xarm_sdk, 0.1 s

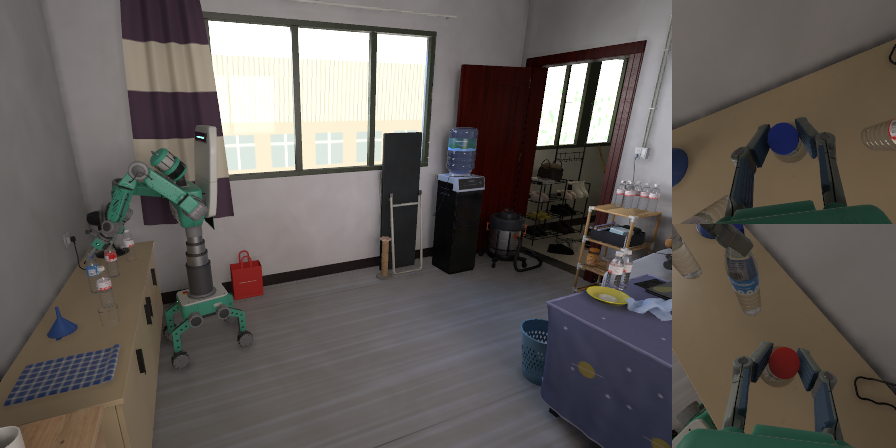R 503 23 871, 55 36 -75, 54 -84 0, 30. L 592 201 870, 62 -23 -75, -35 -94 0, 30. Base. Camera 424 2490 1621, -50 -81 -29, -85 53 -1
right.set_servo_cartesian([502.8, 22.6, 871.1, 180.0, -41.2, 33.0])
right.set_gripper_position(217)
left.set_servo_cartesian([591.6, 200.5, 870.3, -179.6, -41.2, -20.8])
left.set_gripper_position(221)
base.move(0.0, 0.0, 0.0)

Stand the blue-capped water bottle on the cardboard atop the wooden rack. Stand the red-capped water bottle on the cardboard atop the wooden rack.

right.set_servo_cartesian([502.4, 22.5, 870.6, 180.0, -41.2, 32.9])
right.set_gripper_position(145)
left.set_servo_cartesian([591.3, 200.7, 869.7, -179.7, -41.1, -20.8])
left.set_gripper_position(150)
base.move(-0.1, 0.0, 0.0)
